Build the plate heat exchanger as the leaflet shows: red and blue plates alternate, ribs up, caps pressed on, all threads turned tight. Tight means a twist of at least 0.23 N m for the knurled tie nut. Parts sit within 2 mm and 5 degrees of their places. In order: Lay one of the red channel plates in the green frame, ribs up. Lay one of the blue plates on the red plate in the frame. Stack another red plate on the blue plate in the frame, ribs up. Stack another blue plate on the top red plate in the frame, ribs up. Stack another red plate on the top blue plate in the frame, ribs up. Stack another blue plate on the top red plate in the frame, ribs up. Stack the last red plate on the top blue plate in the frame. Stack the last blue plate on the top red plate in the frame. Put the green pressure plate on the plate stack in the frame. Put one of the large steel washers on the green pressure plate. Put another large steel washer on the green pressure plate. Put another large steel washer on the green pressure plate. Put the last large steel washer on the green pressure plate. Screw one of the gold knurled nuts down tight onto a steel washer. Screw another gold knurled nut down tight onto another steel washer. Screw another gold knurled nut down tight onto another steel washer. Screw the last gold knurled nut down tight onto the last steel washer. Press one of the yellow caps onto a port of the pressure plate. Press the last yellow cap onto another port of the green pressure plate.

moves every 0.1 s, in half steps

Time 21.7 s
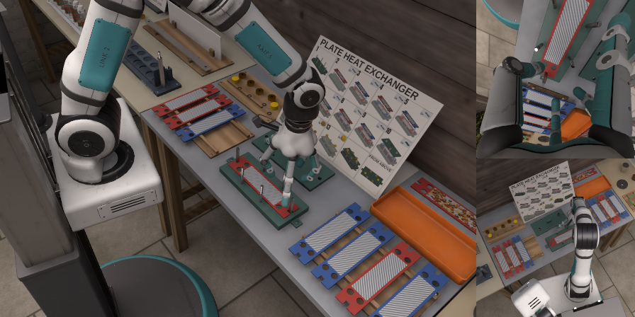C546 R537691422497600499599503512067t500459647i605466636m525534647r476534646l395466636e464559411

R532500467500538498500i505498496l495498496
R534498465500538498500
R532498467500536500500i504498496l496499496
R532498467500536500500i504499496l496499496
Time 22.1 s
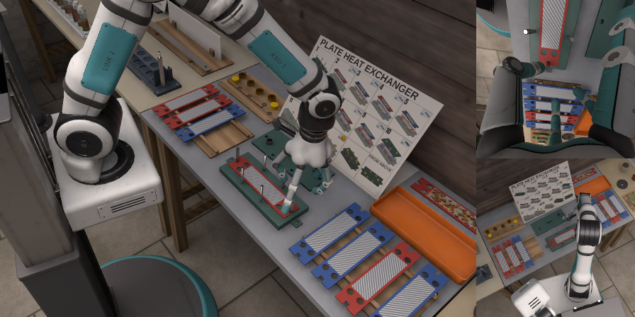C546 R545691415497600501599503483067t500459647i610464632m525534647r476534646l391464632e469562409

R532498467498536498500
R532498467498536498500
R532498467500536498500
R532500467500538498500
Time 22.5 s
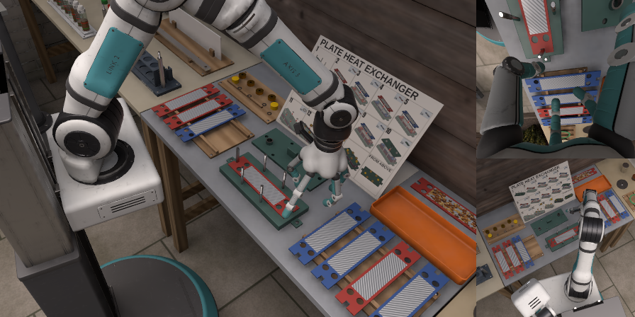C546 R552691408499600501590502456067t500459647i612464629m525534647r476534646l388464629e473564407

R532502467498538498500
R532506467498536500500
R532512467498536500500
R532524467498536498500
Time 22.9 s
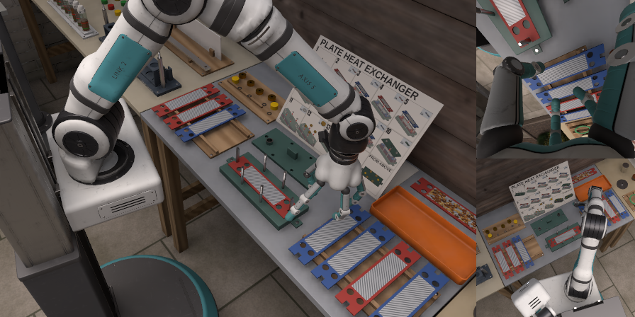C546 R560694401499600500574501432067t500459647i613464629m525534647r476534646l388464629e479568404

R529544470500532498500
R524560476500526498500
R513558486498516498500
R503544494498506498500
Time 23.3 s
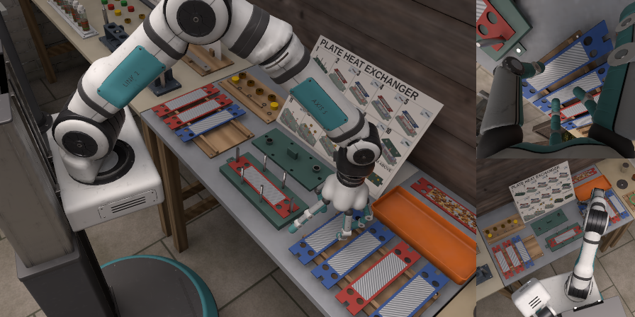C546 R565706396500600500561500421067t500459647i613464629m524534647r476534646l388464629e488575402

R498522500
hold
R498498500500500500500
hold
R498502500
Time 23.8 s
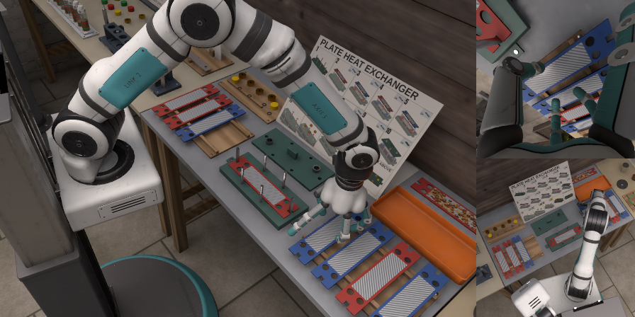C546 R565707396500600500561500421067t500459647i613464629m524534647r476534646l388464629e490576402

R498512500
R498524500
R500532500
R498536500
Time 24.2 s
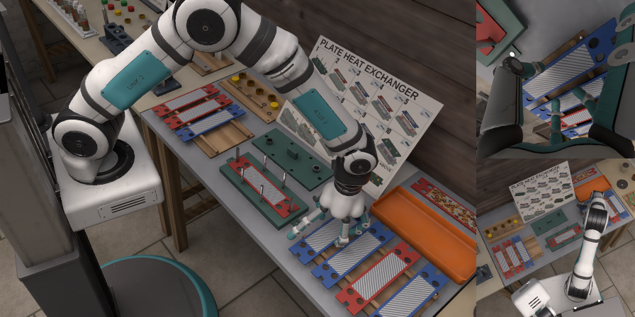C546 R565712396500600500561500421067t500459647i613464629m524534647r476534646l388464629e492579401

R498530500
R498520500
R498510500
hold
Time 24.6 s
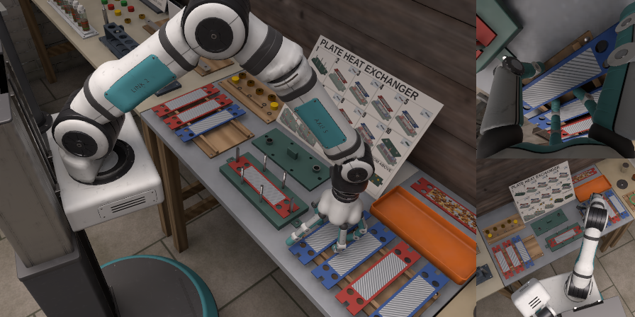C546 R564718396500600500561500421067t500459647i613464629m524534647r476534646l388464629e495581401

Rr499500501
Rt500502500m499498500r500499501
Rt500505500m497496500r502497500
Rr503496500
Rt500502500m497496500r504496500
Rt500499500m500499500r501499500
Rt500504499i499500501m498497499r501498499l501500501
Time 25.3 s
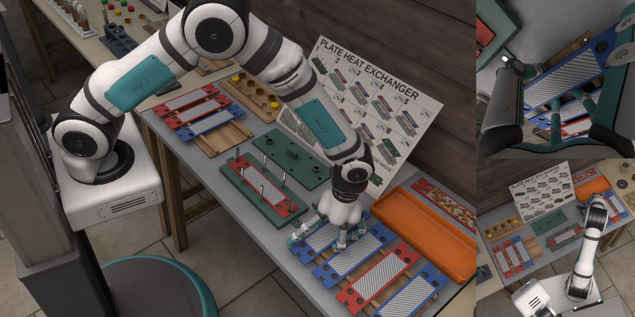C546 R565718396500600500561500421061t500461647i613464629m522531647r478531647l388464629e495581401

Rt500506499i495501504l505501504
Ri494502505m498497499r501497499l506502505
Ri494502505m498496499l506502505
Ri495502504l505502504
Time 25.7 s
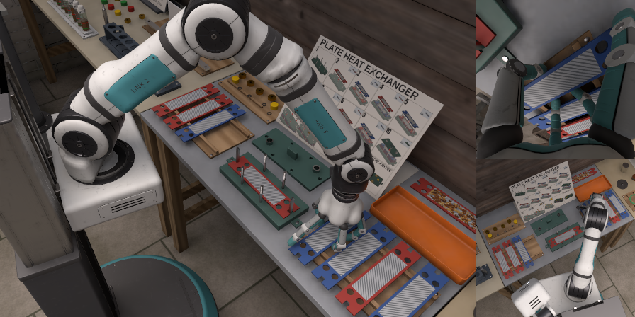C546 R565718396500600500561500421060t500462647i607465634m522531647r478531647l393465634e495581401

Ri495501504l505502504
R498496500i495501504m499496499l505502504
R498482500
R498464500i496502503l503501502
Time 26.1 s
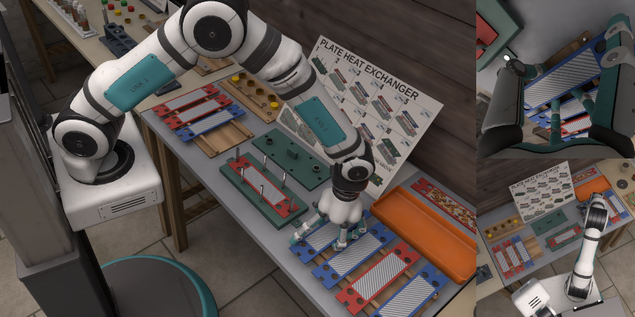C546 R565715396500600500561500421060t500462647i603466637m522531647r478531647l397467637e494580401

R495444503500498500500
R491432507500492500500
R484434513500484500500
R479444519500478500500
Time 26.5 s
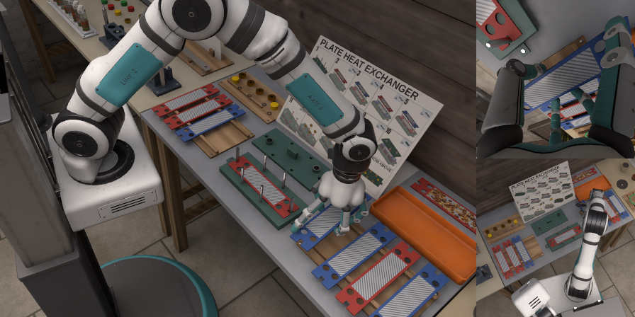C546 R562702398500600500568500427060t500462647i602467638m522531647r478531647l398467638e486573402

R476460522500476500500
R474472522500474500500
R469480525502470502500
R467484529502466500500
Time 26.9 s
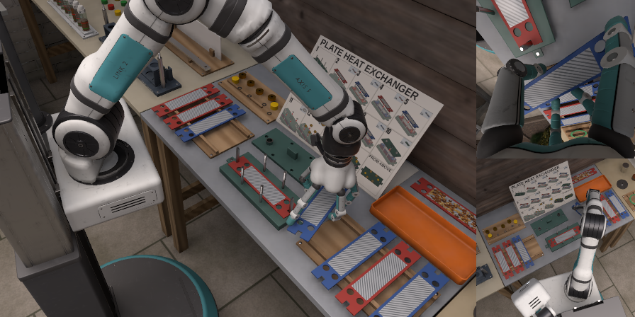C546 R556696404500600500582500443060t500462647i601467638m522531647r478531647l398467638e480568405

R467490529500464500500
R467494529500464500500t500505498r500496499l502501501
R466498531500466502500
R465498529500466502500
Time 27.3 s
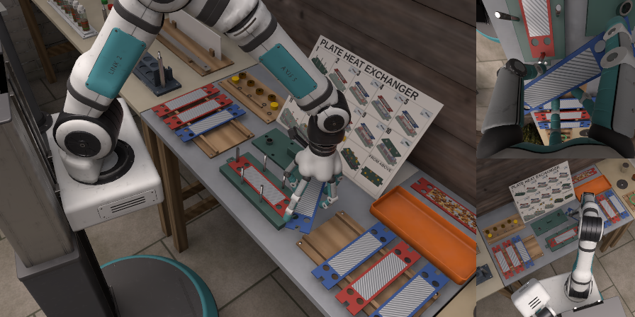C546 R549696411500600500594500467060t500462647i601467638m522531647r477531647l399467638e475565407

R467498529502464500500
R467498529502466500500
R467498529500466500500
R465498529500464500500
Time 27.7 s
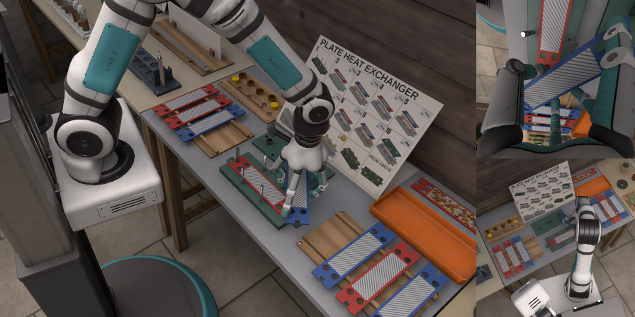C546 R542696418500600500600500494060t500462647i601467638m522531647r477531647l399467638e470562410

R465496529502464500500
R467498529502466500500m500496499r500497499
R467498529500466500500
R465498529500466500500
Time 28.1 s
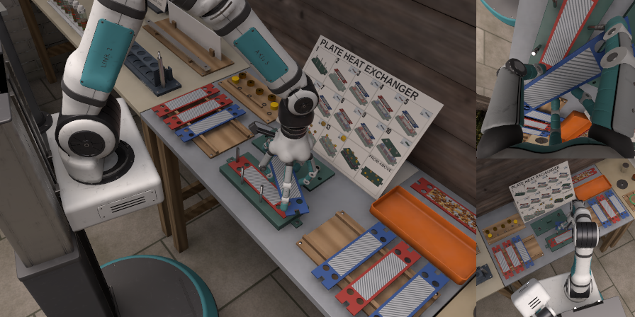C546 R535696424500600500598500521060t500462647i601467638m522530647r477531646l399467638e465560412

R465498529500466500500
R467498529500464500500
R467498529502464500500
R467498527502466500500
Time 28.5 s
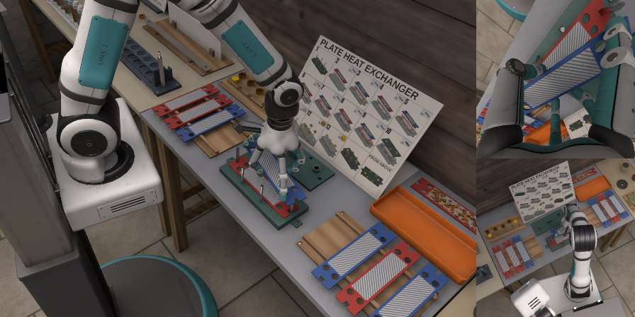C546 R528696431500600500588500547060t500462647i601467638m522530647r477531646l399467638e461558414

R470498523500470500500
R474500520500474500500
R486504514502484500500
R493506507502492502500
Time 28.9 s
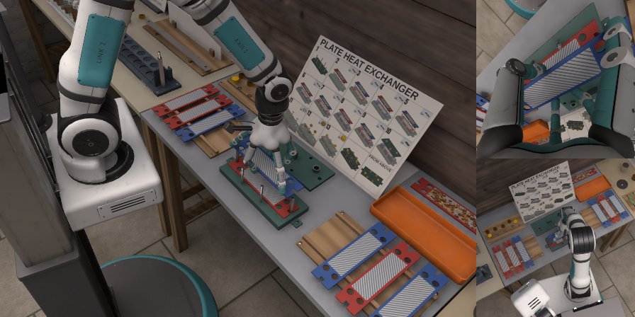C546 R523697435500600500580500561060t500462647i601467638m522530647r477531646l399467638e459558415

R496504499
R498500498500500500500
hold
hold
R498504498498500502500
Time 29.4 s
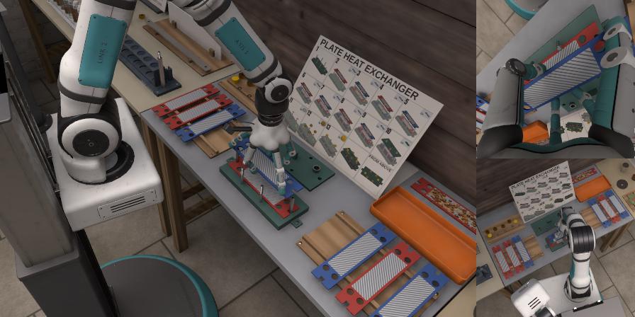C546 R523697435500600500579500561060t500462647i601467638m522530647r477531646l399467638e459558415

R500510498495500505500
R500520498
R500526498
R498530498
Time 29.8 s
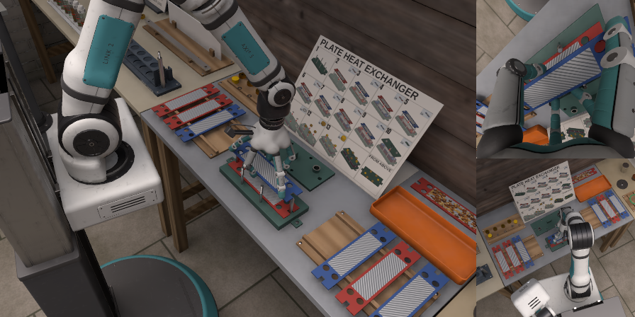C546 R523702435497600498579504561060t500462647i601467638m522530647r477531646l399467638e464560417

R498532498
R498538498
R498544498
R498542498
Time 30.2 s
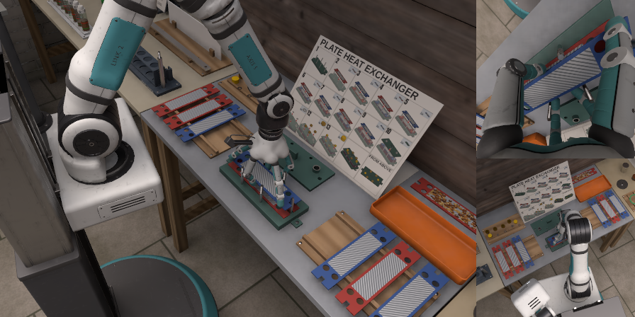C546 R523711435497600498579504561060t500462647i601467638m522530647r477531646l399467638e471564419

R498534498500500500500t500504499r500498500l501500501
R498518498t500501500m500499500r500499500l500500501
R498504498t500499500i500499500m500501500r499500500l501500500
Ri501500500m501501500r499501500l500500499
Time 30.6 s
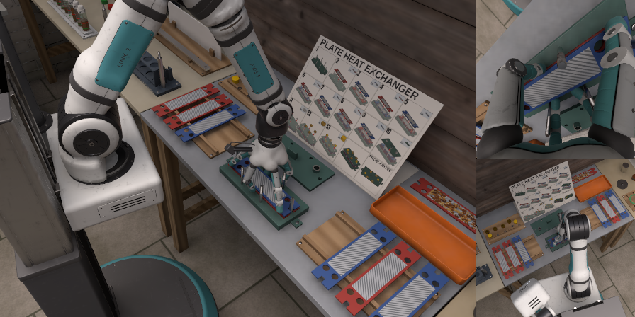C546 R523715435497600498579504561061t500461647i601467638m522531647r478531647l399467639e474566420

R498500498t500499500i501500500m501501500l500500499
Ri500501500m502502500r499501500
Rt500497500i500500499m503503500r497503500
Ri499500500m503504501
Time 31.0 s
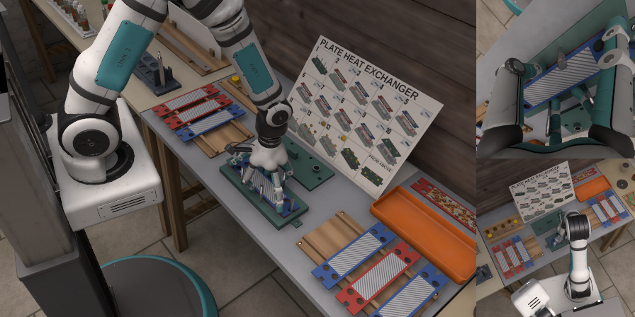C546 R523715435497600498579504561063t500460647i601468639m523532646r477532646l399467638e474566420

Rm503504501r496503500
Rm503504501r497503500
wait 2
Rm503503501
Rr499500500
Rr499499500
R498498498
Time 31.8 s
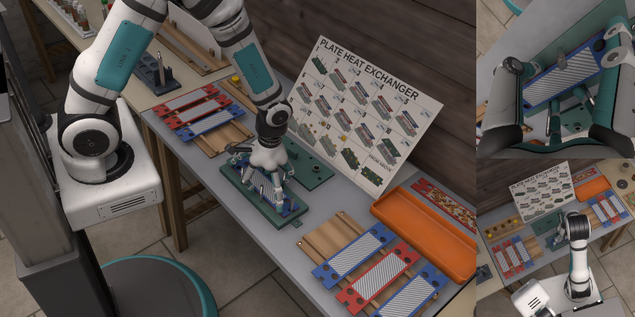C546 R523715435497600498579503561070t500458647i602467638m525534647r474536646l399467638e474566420

R498482498r500499500
R498462500
R498440500m499499500r500498501
R495428503500502500500r500498500
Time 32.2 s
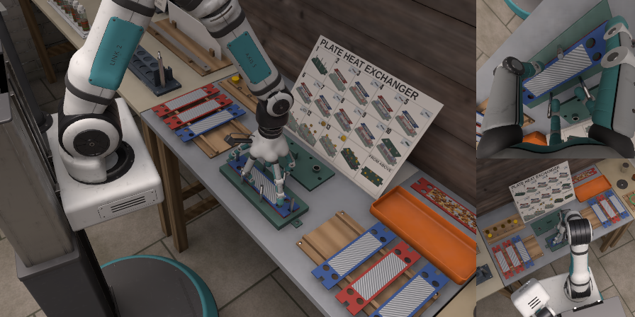C546 R523706436497600498579503561071t500458647i602467638m526536648r474535647l399467638e468562418

R484432522500512500500m498497499r501499500
R468444543500522500500
R455464561500528500500r501499500
R450480571500534500500i503499498m503499500r501499500l497499498
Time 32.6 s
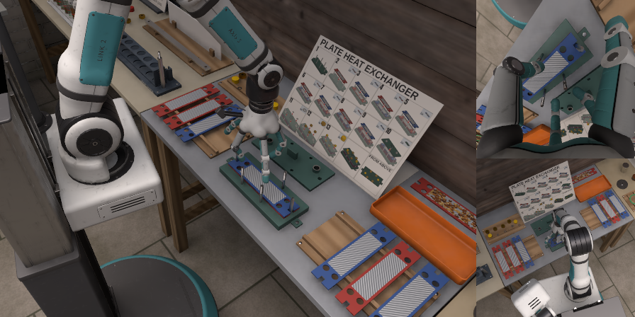C546 R516695446498600498589503546068t500458647i602467638m524534647r475534646l399467638e456557418

R449492575502536500500i507498495l492498495
R451498575502536500500i509497493l491497494
R451500573502536500500i508497494m500501500l492497494
R449498573502536500500l495498496
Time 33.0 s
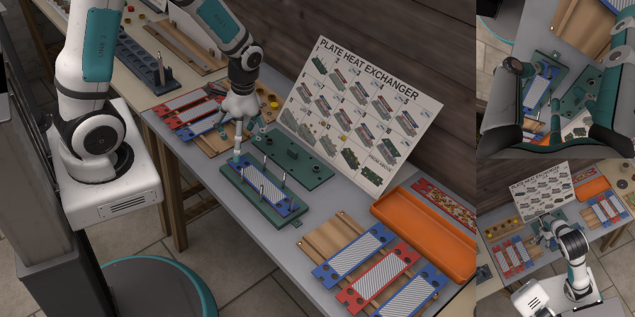C546 R505695463498600499598503520068t500458647i611464631m525534647r475533646l390464632e452557422

R449498575502538500500i503499497l497499497
R449500575502538500500
R449500573502536500500l499500499
R451498573502536498500i503499497
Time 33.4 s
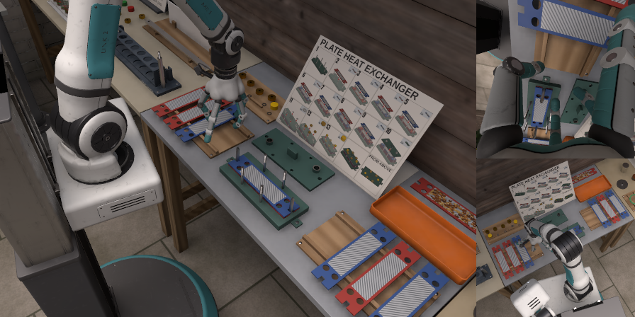C546 R494695480498600499600502491068t500458647i610464632m525534647r475533646l388464629e449557427

R451498573502536498500
R449500575502536500500
R449500573502536500500
R449498573502536500500
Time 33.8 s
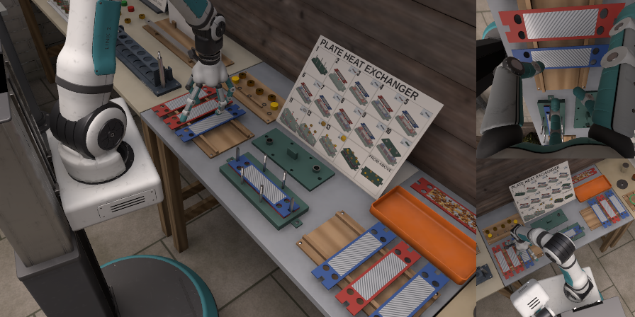C546 R483695497499600500593501464068t500458647i611464631m525534647r475533646l387464629e447559434

R449498573502536500500
R449498573500536500500
R449498573500536500500
R449500573502536500500
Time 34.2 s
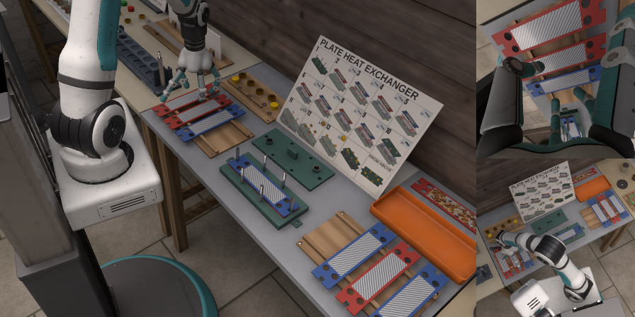C546 R471695513500600499580500440068t500458647i611464631m525534647r475533646l387464629e445562443

R449506573502536500500
R452514569502534500500
R462532555500528500500
R473546538500520500500
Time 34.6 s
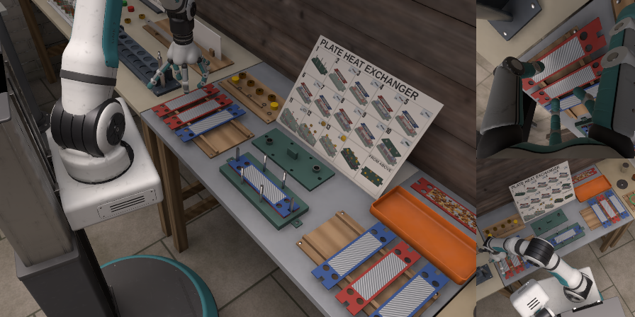C546 R462701527500600499564499423068t500458647i611464631m525534647r475533646l387464629e443568454

R487548518502510500500
R495540503
R499522496
hold
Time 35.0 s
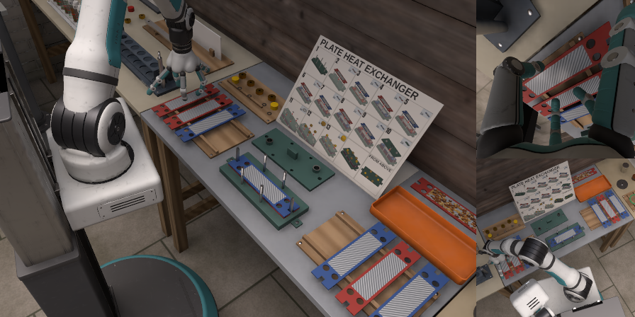C546 R461708529500600500561500421068t500458647i611464631m525534647r475533646l387464629e443572460

hold
R501510496
R501524496
R500534498
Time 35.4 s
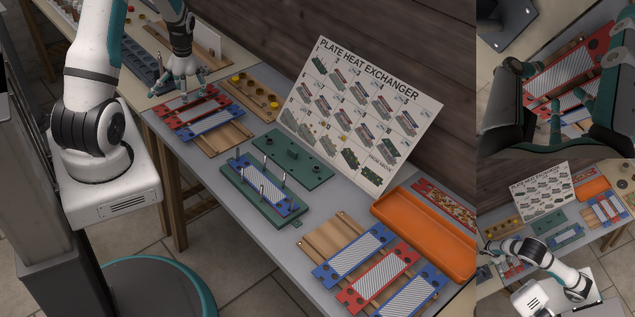C546 R461712529500600500562500421068t500458647i611464631m525534647r475533646l387464629e444573461

R500536498
R501530496
R501518496
R498508498
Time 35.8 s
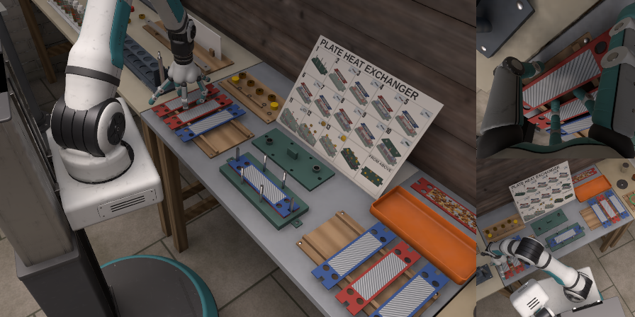C546 R461718529500600500562500421068t500458647i611464631m525534647r475533646l387464629e445577465

hold
hold
Rt500503499i502500498m499499500r501499500
Rt500506499m497496500r503496500
hold
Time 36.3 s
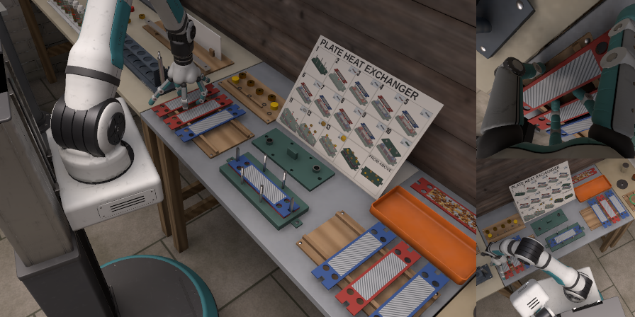C546 R461718529500600500562500421063t500461646i611465631m523532647r477532647l387464629e445577465

Rt500505500i502499498m497496500r503496500
Rt500501500m500499500r501499500
Rt500503499i501499499m498497499r502497499l503501503
Ri498500501l505501504
Rt500505499i497501503m497496499r502496499l506502505
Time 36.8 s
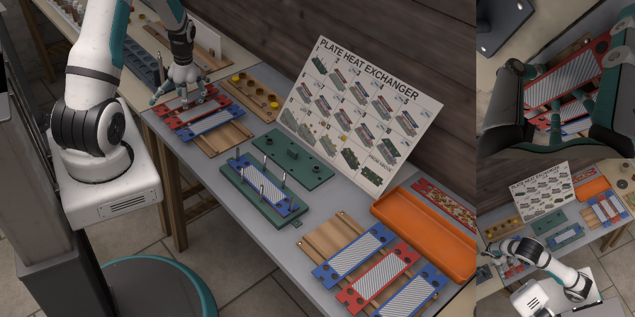C546 R461718529500600500562500421060t500462647i610464632m522531647r478531647l390464632e445577465

Ri496501503l506502505
Ri495502504m498497499l505502504
Rl505502504
R500496498i495502503l505502504
